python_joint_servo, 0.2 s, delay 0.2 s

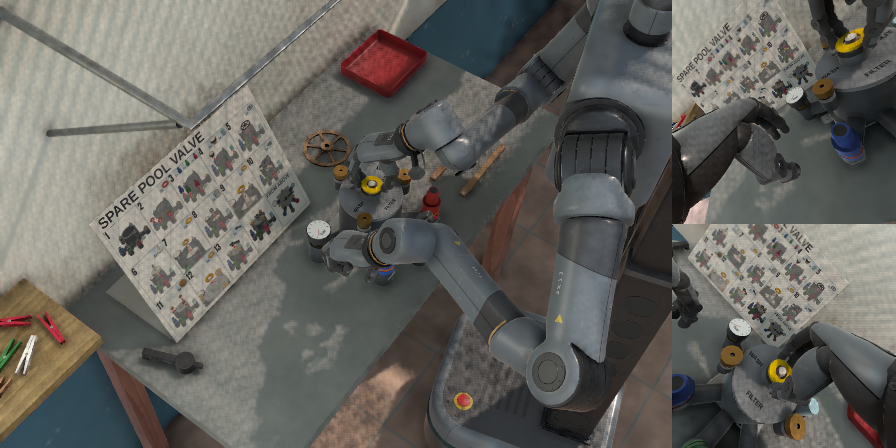R joints 20 9 -64 107 -14 -94 69, 436 82 153, 1 0 -100, 100 0 1, 34, tips 17 21 123, 26 72 125, 6 71 124, -13 42 57. L joints -20 63 -26 133 13 -48 46, 407 259 112, 0 -1 -100, -98 18 0, 50, tips 17 -14 123, 27 -80 125, 6 -80 125, -13 -40 66. Torso joints 769. Camera 127 1063 1407, 22 -55 -80, -93 -37 0
right.servo_j([0.350, 0.152, -1.116, 1.871, -0.243, -1.634, 1.196])
right.gripper.move(0.034)
right.move_thumb(0.017, 0.021, 0.123)
right.move_index(0.026, 0.072, 0.125)
right.move_middle(0.006, 0.071, 0.124)
right.move_ring(-0.013, 0.042, 0.057)
left.servo_j([-0.357, 1.098, -0.448, 2.316, 0.233, -0.845, 0.805])
left.gripper.move(0.050)
left.move_thumb(0.017, -0.014, 0.123)
left.move_index(0.027, -0.080, 0.125)
left.move_middle(0.006, -0.080, 0.125)
left.move_ring(-0.013, -0.040, 0.066)
torso.move(0.769)

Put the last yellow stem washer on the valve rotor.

right.servo_j([0.353, 0.155, -1.120, 1.865, -0.240, -1.628, 1.203])
right.gripper.move(0.019)
right.move_thumb(0.018, 0.031, 0.121)
right.move_index(0.025, 0.065, 0.124)
right.move_middle(0.006, 0.066, 0.123)
right.move_ring(-0.013, 0.041, 0.058)
left.move_thumb(0.017, -0.013, 0.124)
